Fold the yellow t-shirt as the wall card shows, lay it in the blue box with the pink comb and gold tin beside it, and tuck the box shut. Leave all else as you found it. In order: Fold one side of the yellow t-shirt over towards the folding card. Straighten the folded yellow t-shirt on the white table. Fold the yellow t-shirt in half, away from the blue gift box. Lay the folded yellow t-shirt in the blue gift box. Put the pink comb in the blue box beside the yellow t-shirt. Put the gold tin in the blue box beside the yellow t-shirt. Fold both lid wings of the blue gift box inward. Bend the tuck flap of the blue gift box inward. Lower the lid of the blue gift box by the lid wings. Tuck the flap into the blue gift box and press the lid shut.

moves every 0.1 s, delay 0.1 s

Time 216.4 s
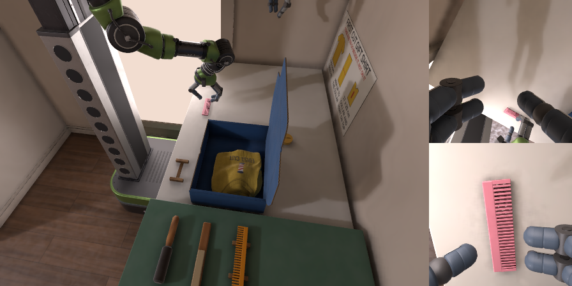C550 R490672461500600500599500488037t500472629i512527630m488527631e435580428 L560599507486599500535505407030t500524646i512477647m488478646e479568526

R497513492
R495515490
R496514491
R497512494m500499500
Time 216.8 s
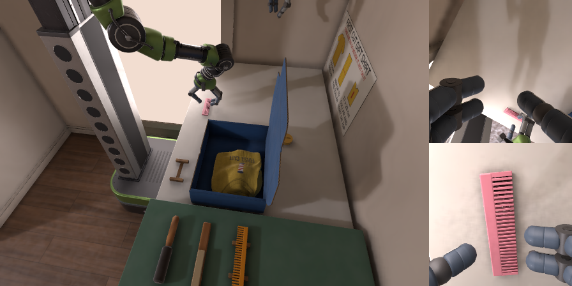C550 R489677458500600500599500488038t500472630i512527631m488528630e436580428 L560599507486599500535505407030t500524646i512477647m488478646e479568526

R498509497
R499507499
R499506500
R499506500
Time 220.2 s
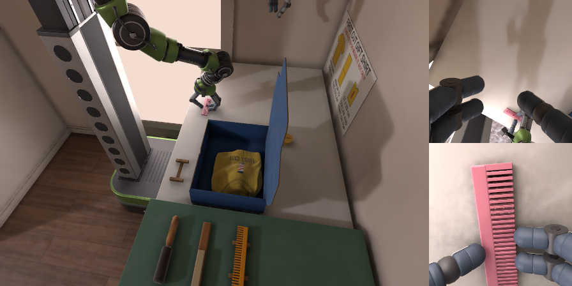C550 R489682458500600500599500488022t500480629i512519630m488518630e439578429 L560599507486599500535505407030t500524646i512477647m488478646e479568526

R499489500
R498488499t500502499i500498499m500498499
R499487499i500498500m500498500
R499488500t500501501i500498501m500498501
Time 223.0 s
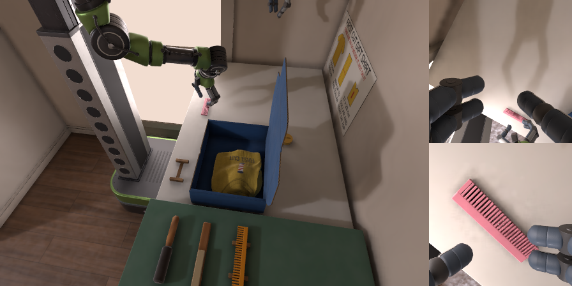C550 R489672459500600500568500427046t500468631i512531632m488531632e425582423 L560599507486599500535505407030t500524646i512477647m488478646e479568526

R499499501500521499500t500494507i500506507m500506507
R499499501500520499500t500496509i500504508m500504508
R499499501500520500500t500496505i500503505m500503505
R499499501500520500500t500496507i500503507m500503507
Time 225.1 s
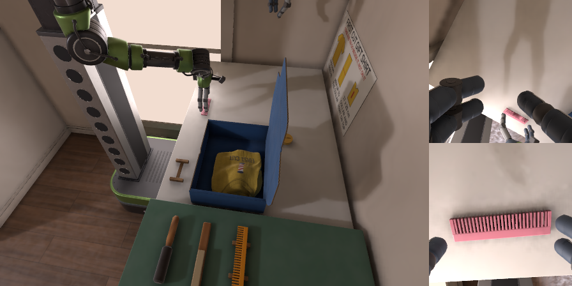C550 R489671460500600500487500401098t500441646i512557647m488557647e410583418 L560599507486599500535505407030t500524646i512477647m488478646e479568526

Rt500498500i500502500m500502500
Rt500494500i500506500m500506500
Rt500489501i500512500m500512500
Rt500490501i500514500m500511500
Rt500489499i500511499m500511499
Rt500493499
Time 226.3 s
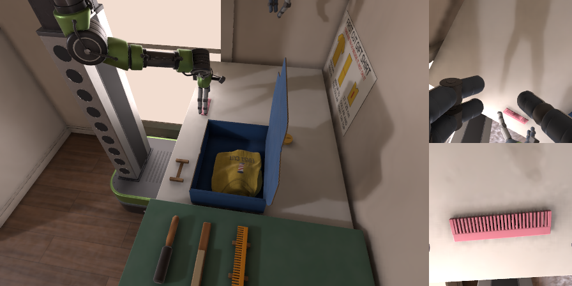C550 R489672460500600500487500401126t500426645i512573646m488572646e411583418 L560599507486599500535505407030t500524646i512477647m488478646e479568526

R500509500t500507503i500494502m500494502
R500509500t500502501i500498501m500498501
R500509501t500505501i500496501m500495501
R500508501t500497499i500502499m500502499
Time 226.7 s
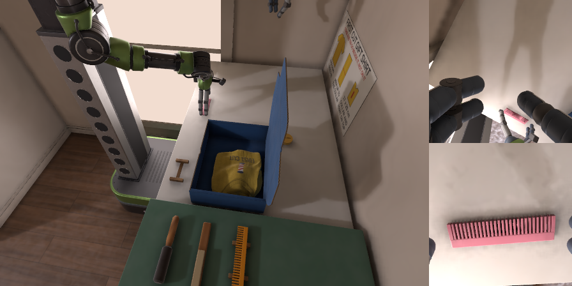C550 R489674460500600499487499401121t500431647i512569648m488569648e412583418 L560599507486599500535505407030t500524646i512477647m488478646e479568526

R500506500t500502500i500498500m500498500
R500504500t500500498i500499499m500500499
R499503500499501500500t500501500i500499500m500499500
R499503500t500505501i500496501m500495501
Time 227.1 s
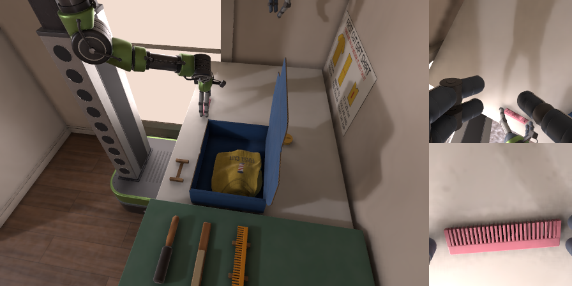C550 R490677461500600500487500401118t500432646i512567647m488567647e414583419 L560599507486599500535505407030t500524646i512477647m488478646e479568526

Rt500501500i500499500m500499500
R499502499t500506501i500496501m500496501
Rt500510501i500493501m500493501
Rt500512502i500491502m500491502
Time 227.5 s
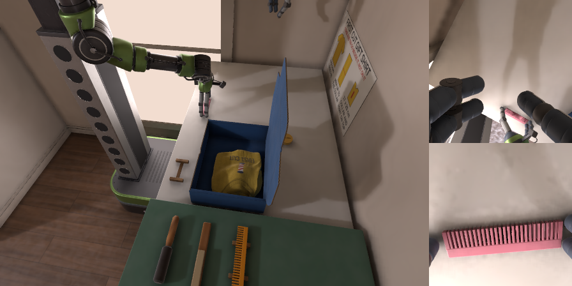C550 R490678461500600499487499401113t500434647i512565648m488565648e414583419 L560599507486599500535505407030t500524646i512477647m488478646e479568526

Rt500511502i500493501m500493501
Rt500493498i500506498m500507498
Rt500492497i500507497m500508497
Rt500497499i500504499m500503499
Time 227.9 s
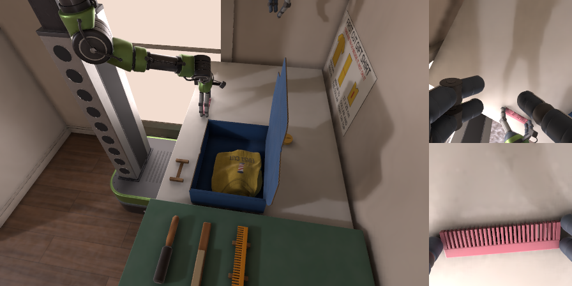C550 R490678461500600499487499401110t500436647i512563648m488564648e414583419 L560599507486599500535505407030t500524646i512477647m488478646e479568526

Rt500507501i500496501m500495501
Rt500515502i500490502m500489502
Rt500515502i500489502m500489502
R499500500t500513501i500491501m500490501
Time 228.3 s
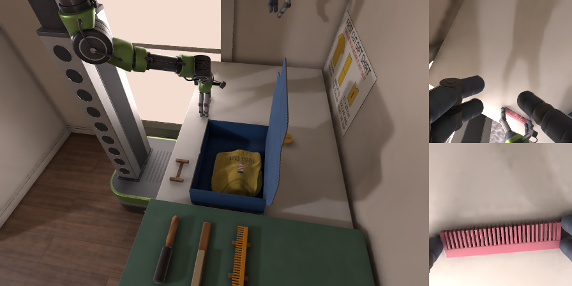C550 R490678461500600499487499401104t500440646i512562648m488561648e414583419 L560599507486599500535505407030t500524646i512477647m488478646e479568526

Ri500490501m500489501
Rt500512501
Rt500511501m500490501
Rt500508501i500494501m500493501
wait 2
R499497500t500506501i500495500m500495500
R499495500t500503501i500497500m500497500
R499493500
R499492500
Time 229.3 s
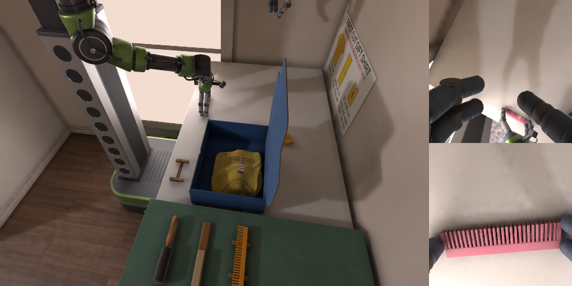C550 R490677461500600499487499401106t500439646i512562647m488561647e413583419 L560599507486599500535505407030t500524646i512477647m488478646e479568526

R499492500t500506501i500496501m500495501
R499492500
R499492500
R499492500
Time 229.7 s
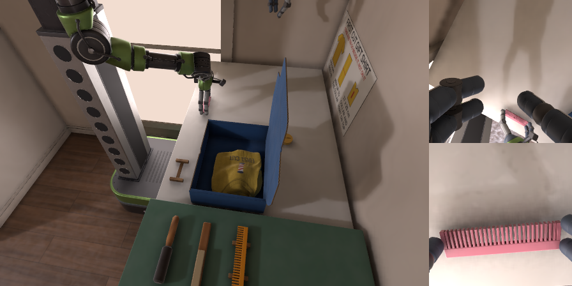C550 R490675461500600499487499401105t500439646i512562647m488561647e412583419 L560599507486599500535505407030t500524646i512477647m488478646e479568526

hold
hold
R499499499
hold
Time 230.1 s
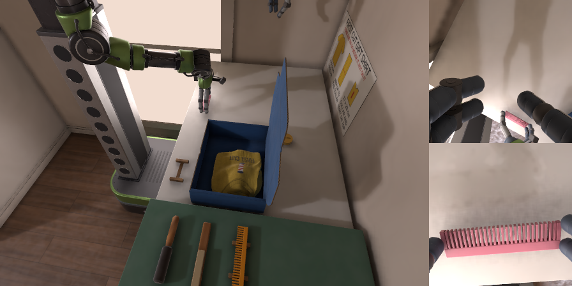C550 R490673461500600499487499401105t500439646i512562647m488561647e412583418 L560599507486599500535505407030t500524646i512477647m488478646e479568526

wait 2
R499492499
R499485499
R499479498
R499478497
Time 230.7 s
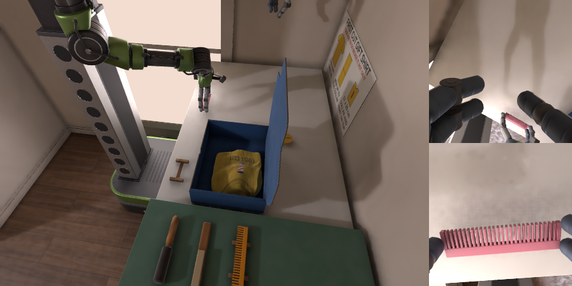C550 R490669460500600499487499401105t500439646i512562647m488561647e410583418 L560599507486599500535505407030t500524646i512477647m488478646e479568526

R500477495
R500477493
R501479491
R501481489
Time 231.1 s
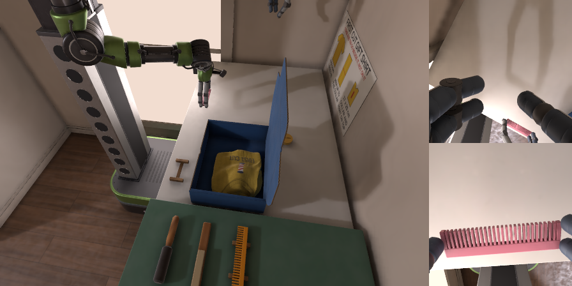C550 R490662458500600499487499401105t500439646i512562647m488561647e408583417 L560599507486599500535505407030t500524646i512477647m488478646e479568526

R502482485
R502483481
R502484476500501500500
R503485471
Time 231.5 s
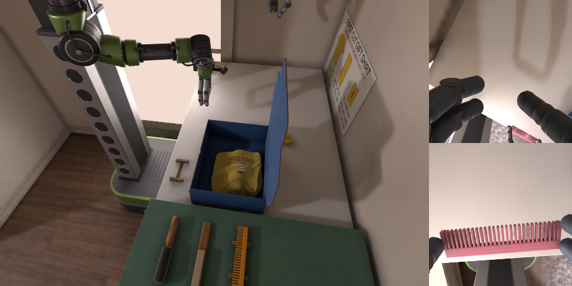C550 R491657454500600499487499401105t500439646i512562647m488561647e406583417 L560599507486599500535505407030t500524646i512477647m488478646e479568526

R504486467
R504489465500501500500
R504493466
R504496466
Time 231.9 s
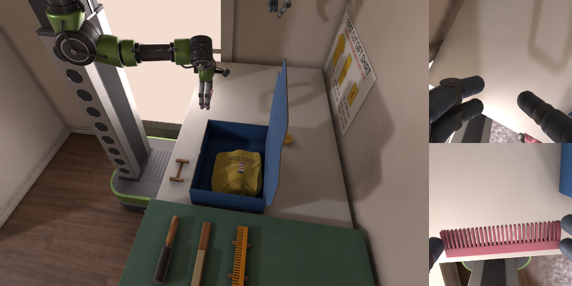C550 R493652441500600499485499401105t500439646i512562647m488561647e405583418 L560599507486599500535505407030t500524646i512477647m488478646e479568526

R504498466
R504499466
R503499466
R503499466
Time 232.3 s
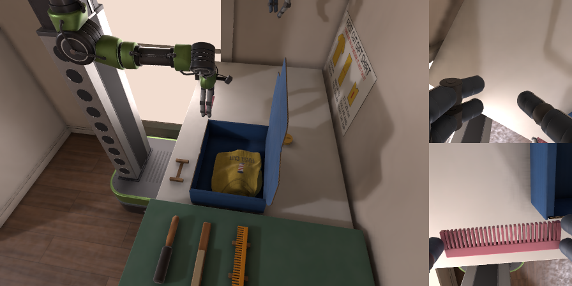C550 R495652431500600500485500401105t500439646i512562647m488561647e406583418 L560599507486599500535505407030t500524646i512477647m488478646e479568526

R503499466
R503499466
R502499467
R502500467
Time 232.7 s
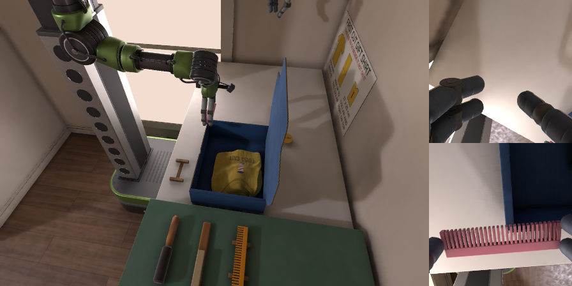C550 R496652418500600500485500401105t500439646i512562647m488561647e409583418 L560599507486599500535505407030t500524646i512477647m488478646e479568526

R502500469
R501500470
R501500472
R500501473
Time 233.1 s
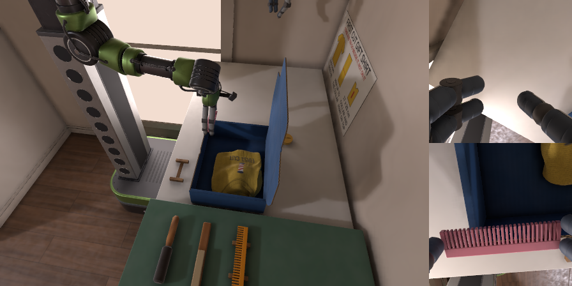C550 R497652408500600499485499401105t500439646i512562647m488561647e413583418 L560599507486599500535505407030t500524646i512477647m488478646e479568526

R500503475
R499505476
R498509479
R498510480
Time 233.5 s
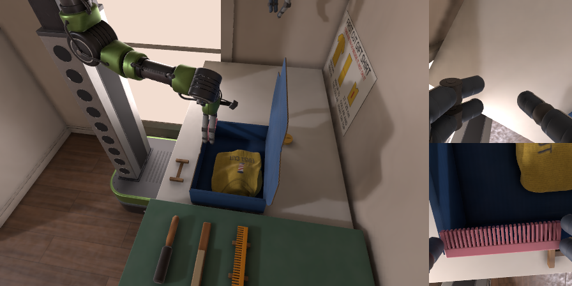C550 R497654400500600499485499401105t500439646i512562647m488561647e416583416 L560599507486599500535505407030t500524646i512477647m488478646e479568526

R498511482
R499510484
R499507489
hold
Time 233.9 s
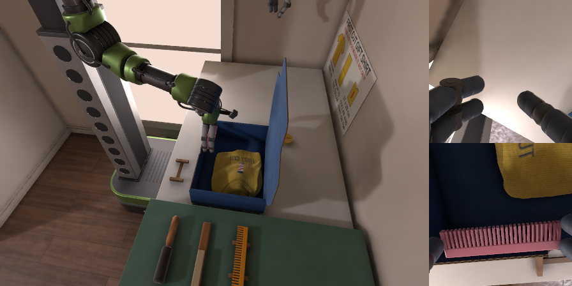C550 R497657395500600499485499401105t500439646i512562647m488561647e418583415 L560599507486599500535505407030t500524646i512477647m488478646e479568526

R499500498
hold
hold
R499503501
R499507501
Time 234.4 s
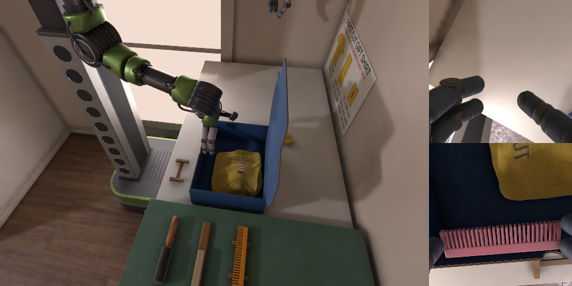C550 R497657394500600499485499401105t500439646i512562647m488561647e419583414 L560599507486599500535505407030t500524646i512477647m488478646e479568526

R499512501
R498514500
R498516500
R498517501
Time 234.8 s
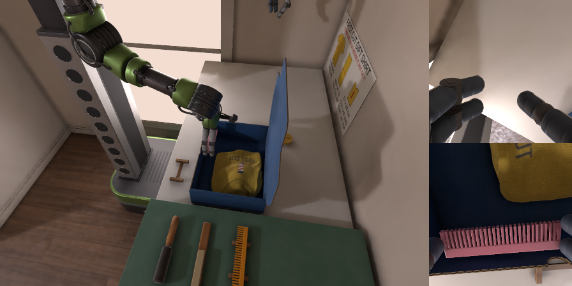C550 R497662394500600499485499401105t500439646i512562647m488561647e420583414 L560599507486599500535505407030t500524646i512477647m488478646e479568526

R499518501
R499518501
R499518500
R499518500
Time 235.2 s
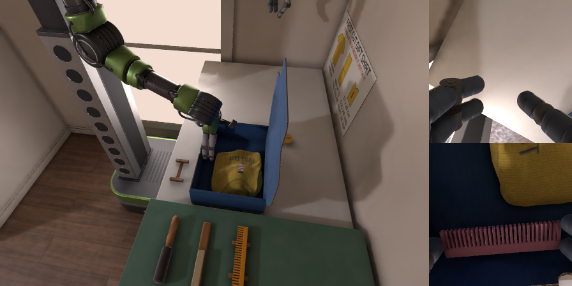C550 R497668394500600499485499401105t500439646i512562647m488561647e421583413 L560599507486599500535505407030t500524646i512477647m488478646e479568526

R499517500
R498516501
R498514501
R499512501
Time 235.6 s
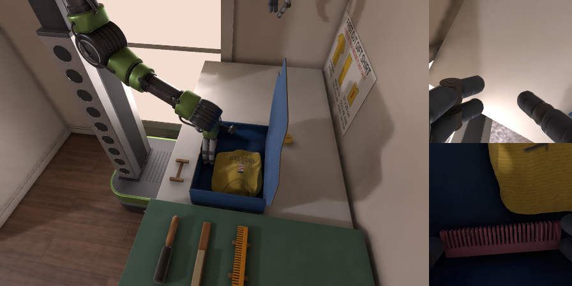C550 R497673394500600499485499401105t500439646i512562647m488561647e423582412 L560599507486599500535505407030t500524646i512477647m488478646e479568526

hold
R499503500
hold
hold
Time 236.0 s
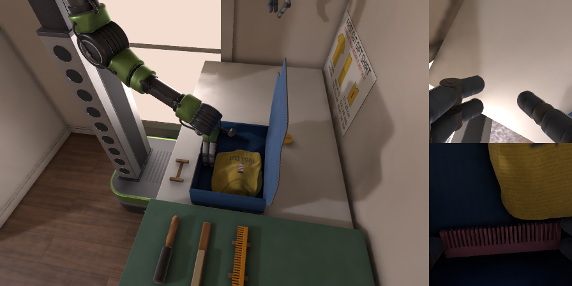C550 R497676394500600499485499401105t500439646i512562647m488561647e424582412 L560599507486599500535505407030t500524646i512477647m488478646e479568526

hold
hold
R499500500t500504500m500494501
R500501500
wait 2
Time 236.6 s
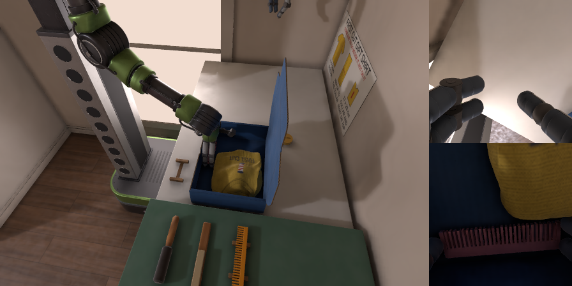C550 R497677394500600499485499401105t500438645i512561647m488561647e425582411 L560599507486599500535505407030t500524646i512477647m488478646e479568526

Rt500506501i500496500m500495500
hold
hold
hold
Rt500507501i500495501m500495501
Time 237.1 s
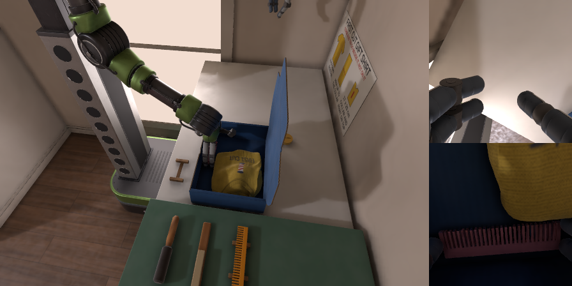C550 R497677394500600499485499401105t500439645i512561647m488561646e425582411 L560599507486599500535505407030t500524646i512477647m488478646e479568526

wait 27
Rt500503501i500498501m500497501
Rt500498501i500502501m500502501
Rt500495500i500503500m500504500
Rt500495500i500503500
hold
R498499500t500498500i500502500m500502500
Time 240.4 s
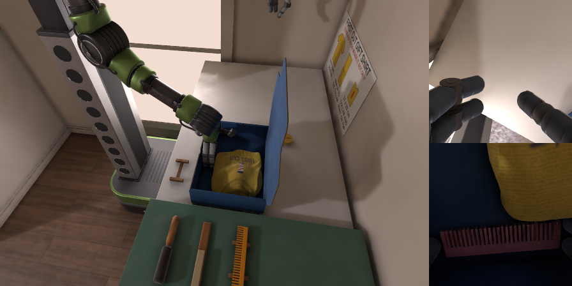C550 R497677394500600499485499401113t500434646i512564647m488565647e425582411 L560599507486599500535505407030t500524646i512477647m488478646e479568526

Rt500499500
R498497501
R499490501
R499482501
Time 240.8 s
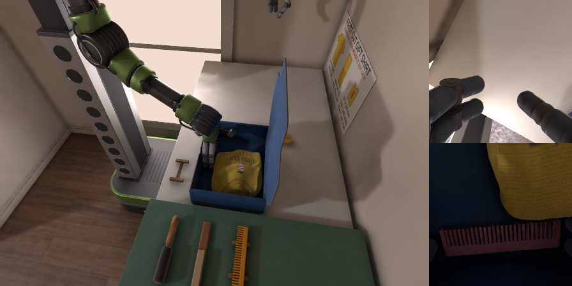C550 R497677394500600499485499401116t500433646i512566647m488566646e424582412 L560599507486599500535505407030t500524646i512477647m488478646e479568526

R499476500
R499473499
R499472499
R499472499
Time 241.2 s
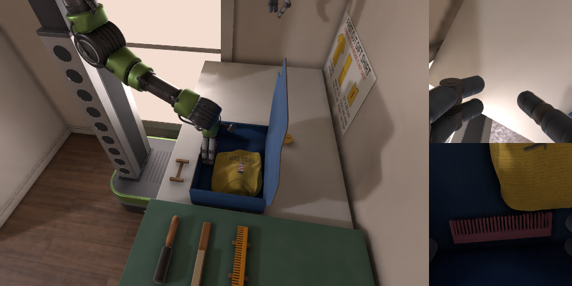C550 R497670394500600499485499401116t500433646i512566647m488566647e421583413 L560599507486599500535505407030t500524646i512477647m488478646e479568526

R500471500
R499471500500500499500
R499472499500499496500
R499473498500498493500
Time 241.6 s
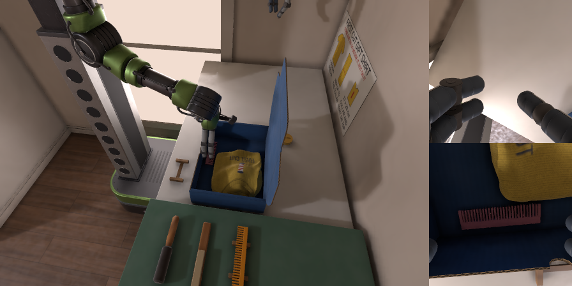C550 R497659394501600499485499401116t500433646i512566647m488566647e417583415 L560599507486599500535505407030t500524646i512477647m488478646e479568526

R500473497500497490500
R501474497501497488500
R503474495501496486500
R504475494501496486500
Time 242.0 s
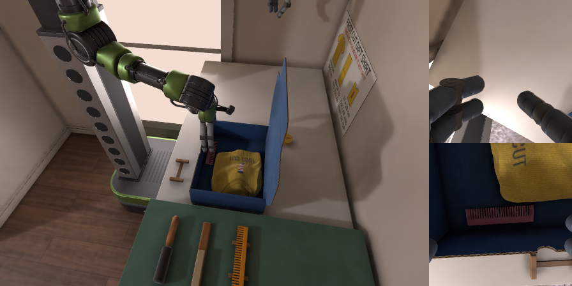C550 R497650393512599500488501401116t500433646i512566647m488566647e413583417 L560599507486599500535505407030t500524646i512477647m488478646e479568526

R505475493500496486500
R506476493500496486500
R508476492500496485500
R509475491500496485500
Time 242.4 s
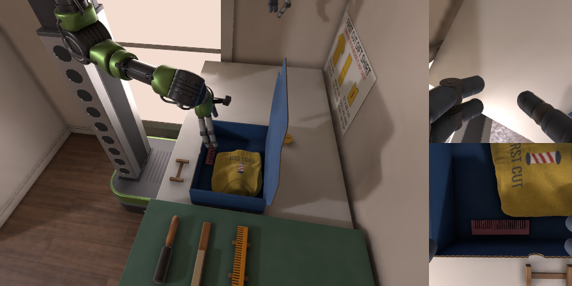C550 R500642391528596502493504400116t500433646i512566647m488566647e410583419 L560599507486599500535505407030t500524646i512477647m488478646e479568526

R510474491501496484500
R509474492501495485500
R510472492501495485500
R511471493500495485500
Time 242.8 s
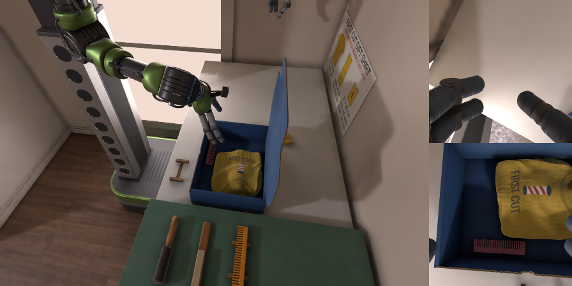C550 R503634388543590504498505400116t500433646i512566647m488566647e409583420 L560599507486599500535505407030t500524646i512477647m488478646e479568526

R512469493500496485500
R512469494500496486500
R513469493501496486500
R513469493501496486500
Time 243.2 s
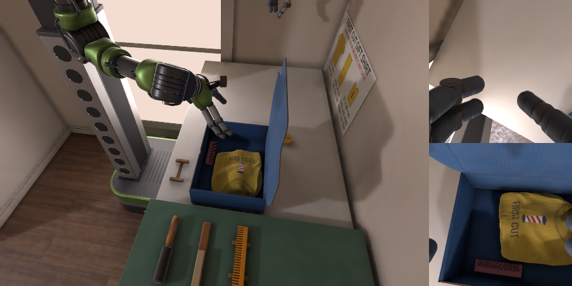C550 R508623386559580508505506400116t500433646i512566647m488566647e410583419 L560599507486599500535505407030t500524646i512477647m488478646e479568526

R515468492501496486500
R515468492500497486500
R515468492500497487500
R515468493500496487500
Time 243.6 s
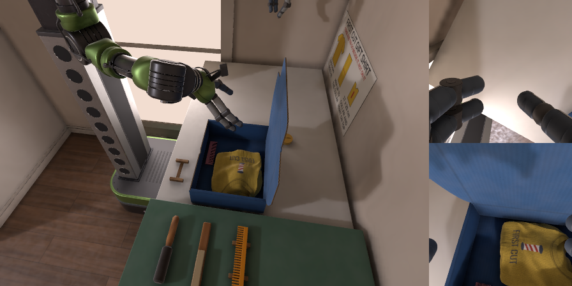C550 R513614383569571511510506401116t500433646i512566647m488566647e412583417 L560599507486599500535505407030t500524646i512477647m488478646e479568526

R516468492500496488500
R516469492501496488500
R517470492501497488500
R516471493501497488500
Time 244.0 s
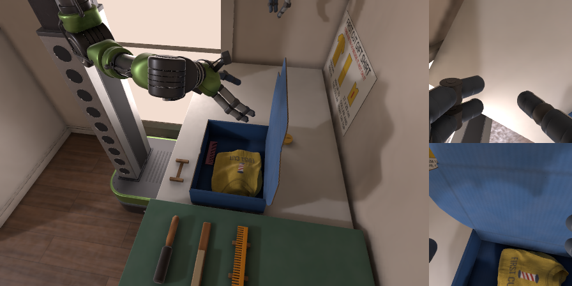C550 R520601381579559515516504401116t500433646i512566647m488566647e417583413 L560599507486599500535505407030t500524646i512477647m488478646e479568526

R516471493500497488500
R516472493500497489500
R516472493500497490500
R515473493500497490500
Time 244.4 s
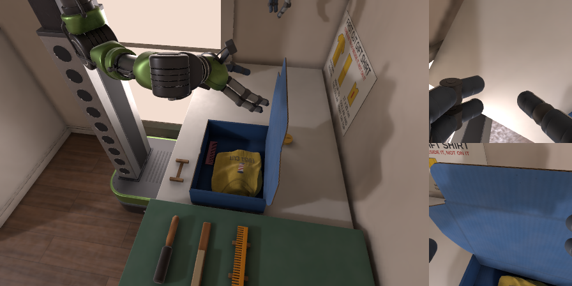C550 R526592378586548518520502402116t500433646i512566647m488566647e421582409 L560599507486599500535505407030t500524646i512477647m488478646e479568526

R514475493500497491500
R514476494501498491500
R513477494501498492500
R511480495500498493500
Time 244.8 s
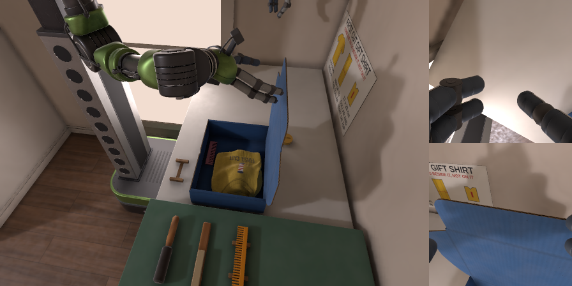C550 R532583376590539522523501403116t500433646i512566647m488566647e425581405 L560599507486599500535505407030t500524646i512477647m488478646e479568526

R507487497500499495500
hold
hold
hold
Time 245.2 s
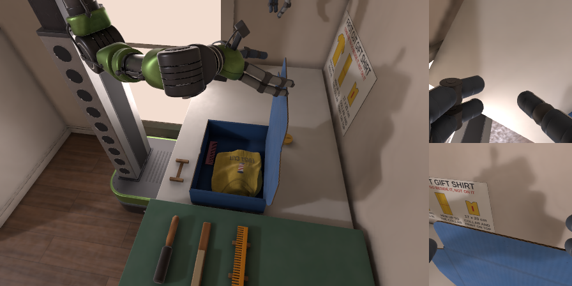C550 R534579375591534523524500403116t500433646i512566647m488566647e427581403 L560599507486599500535505407030t500524646i512477647m488478646e479568526

hold
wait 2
B501499494
B502498480
B503496463
